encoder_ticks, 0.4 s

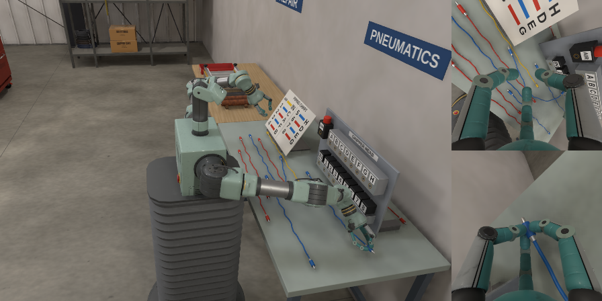R joints 86 17 -123 59 -153 96 94, 685 -331 50, 33 -70 -63, -27 57 -77, 9, tips 0 -9 142, 14 5 144, -13 4 143. L joints 147 86 -121 125 -124 95 11, 448 431 328, 62 0 -79, 79 0 62, 31, tips 0 24 146, 20 -12 147, -20 -11 146. Torso joints 406. Base. Camera -142 -1183 1112, 19 83 -52, 98 -20 4
3027,2237,643,2719,308,3136,3118,9,0,-9,142,14,5,144,-13,4,143,3725,3022,669,3468,633,3124,2170,31,0,24,146,20,-12,147,-20,-11,146,406,0,0,2048

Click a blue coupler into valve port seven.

3037,2240,641,2727,311,3141,3114,0,0,-6,140,-1,0,136,1,1,136,3725,3022,669,3468,633,3124,2170,31,0,23,146,20,-12,147,-20,-11,147,406,0,0,2048
